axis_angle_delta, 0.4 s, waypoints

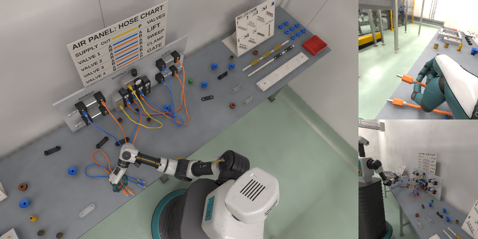R 478 -42 916, -30 48 -82, 56 79 26, 0, tips 18 36 106, 19 51 108, 7 45 63, -10 43 56, -22 42 51. Base. Camera 276 141 2301, -1 -44 -90, -97 -22 11

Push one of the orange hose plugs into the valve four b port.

position: 9.2 -2.5 13.2; rotation: 0.83 0.08 -0.56 24.3; gripper: 0.0; thumb: 0.1 1.2 -0.7; index: 0.3 -1.3 -0.9; middle: 0.0 0.0 0.1; ring: 0.0 0.0 0.0; little: 0.0 0.0 0.0
base: 0.0 0.0 0.0
